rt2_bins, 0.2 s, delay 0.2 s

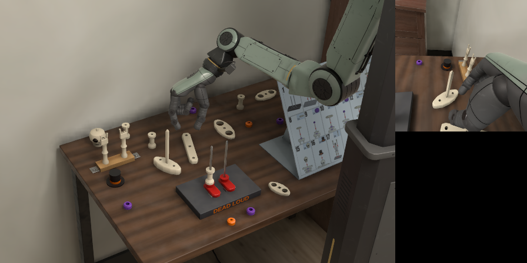R 386 344 131, -36 9 -93, 26 97 -1, 20, tips 19 29 148, 20 84 150, 8 52 89, -14 48 80. Base. Camera -1049 776 1216, 76 -25 -60, -28 -96 3

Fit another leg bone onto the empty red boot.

0 146 138 123 125 122 101 212 128 128 128 128 128 128 128 128 128 128 128 128 128 128 128
